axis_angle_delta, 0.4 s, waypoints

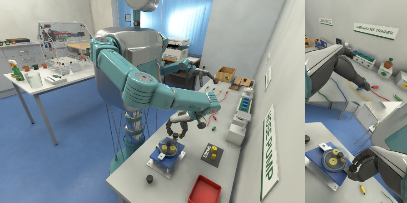R 397 -160 112, 0 0 -100, -100 -8 0, 33, tips 15 22 125, 24 71 126, 6 70 125. L 396 343 202, 66 -40 -63, -59 -80 -11, 96, tips 15 12 123, 21 -106 124, 4 -106 125. Base. Camera 572 -658 575, -46 74 -49, 83 55 4

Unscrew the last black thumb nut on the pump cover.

right position: 0.0 -0.2 0.0; rotation: 0.00 -0.01 -1.00 48.4; gripper: 3.4; thumb: 0.0 -0.1 0.0; index: 0.0 0.0 0.0; middle: 0.0 0.0 0.0
left position: 0.0 0.0 0.0
base: 0.0 0.0 0.0
